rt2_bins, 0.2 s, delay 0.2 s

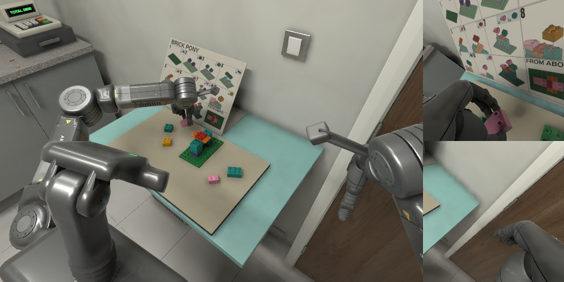R 421 -318 295, 0 0 -100, 100 0 0, 96, tips 15 -12 123, 21 106 124, 4 106 125, -13 107 122, -28 104 102. L 637 240 85, 0 0 -100, -66 -75 0, 26, tips 15 -25 124, 23 -66 125, 6 -66 125, -9 -40 60, -21 -41 54. Base. Camera 58 -241 681, 61 39 -69, 53 -85 -1

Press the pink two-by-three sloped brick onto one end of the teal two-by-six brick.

0 128 128 128 128 128 128 0 128 128 128 128 128 128 128 128 128 128 128 128 128 128 128 127 124 132 127 127 99 225 128 128 128 128 128 128 128 128 128 128 127 127 128 127 127 128 128 128
